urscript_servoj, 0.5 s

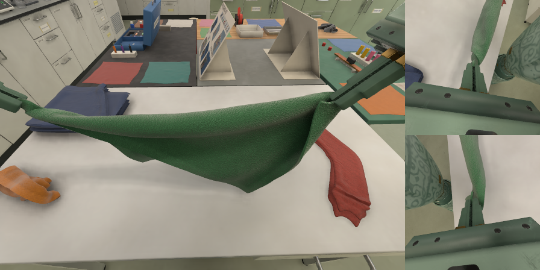R joints 141 69 -101 115 -71 98 -76, 397 -217 1123, -6 57 -82, 99 10 0, 3. L joints 155 -23 112 118 -64 -143 -101, 387 283 1126, 11 -63 -77, -98 -17 0, 3. Torso joints 239. Base. Head 0 48. Camera 187 0 1271, 67 0 -74, 0 -100 0
servoj([2.4651, 1.1996, -1.7706, 2.0099, -1.2403, 1.7128, -1.3182]) # right
rq_move(249) # right
servoj([2.7101, -0.4075, 1.9589, 2.0523, -1.1167, -2.4951, -1.7568]) # left
rq_move(247) # left
set_torso([0.239])
set_base([0.000, 0.000, 0.0000])
set_head([0.0010, 0.8363])

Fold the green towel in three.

servoj([2.3419, 1.1668, -1.8192, 1.9618, -1.2734, 1.5957, -1.3699]) # right
rq_move(255) # right
servoj([2.5779, -0.3812, 2.0214, 2.0182, -1.0701, -2.3667, -1.8659]) # left
rq_move(255) # left
set_head([0.0010, 0.8349])
